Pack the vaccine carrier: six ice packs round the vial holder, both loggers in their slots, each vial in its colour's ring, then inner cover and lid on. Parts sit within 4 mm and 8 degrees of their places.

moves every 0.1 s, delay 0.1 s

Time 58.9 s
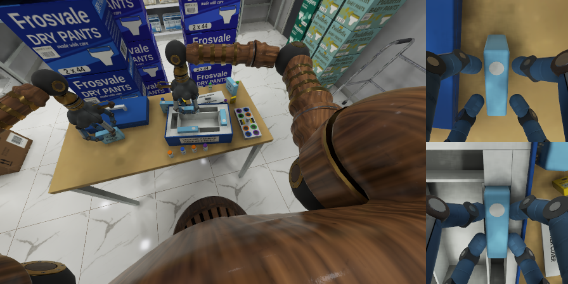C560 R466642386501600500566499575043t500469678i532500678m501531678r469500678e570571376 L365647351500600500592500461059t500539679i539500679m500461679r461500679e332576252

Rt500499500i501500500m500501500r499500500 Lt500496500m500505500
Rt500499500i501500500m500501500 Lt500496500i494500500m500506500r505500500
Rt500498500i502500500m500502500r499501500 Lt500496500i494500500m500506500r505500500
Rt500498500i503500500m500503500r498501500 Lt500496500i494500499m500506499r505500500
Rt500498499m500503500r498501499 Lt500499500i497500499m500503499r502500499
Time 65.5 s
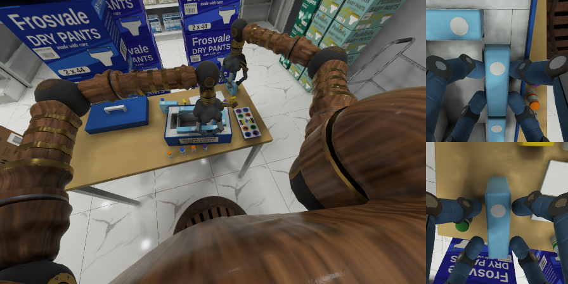C560 R529648448500600500405500533060t500460678i539500679m500539679r460500679e596571367 L494642354500600499575499434044t500532678i531500679m500469679r468500678e394570324

hold
hold
L500499499i491504496r509497496
hold
R498498498 L500499499
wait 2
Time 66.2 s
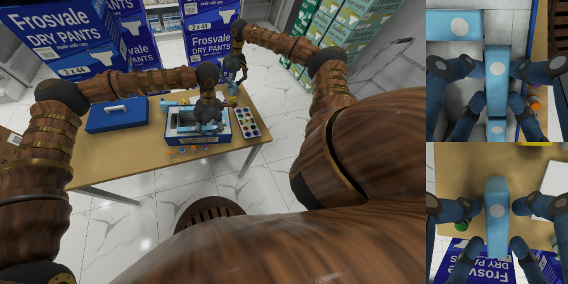C560 R529648448500600500405500533060t500460678i539500679m500539679r460500679e596571367 L494642354500600499575499434044t500532678i531500679m500469679r468500678e394570324

hold
Rt500504500i495500500m500496500r505500500 L500499499t500497498i495502498m499504498r505499498
Lt500499500i499500500m500501500r501500500
Rt500504500i495500500m500496500r505500500 Lt500501500i501500500m500499500r499500500
Rt500504500i495500500m500495500r505500500 L499499498t500502500i501500500m499498500r498500500
Rt500504500i495500500r505500500 Lt500502500i502501500m499498500r497500500
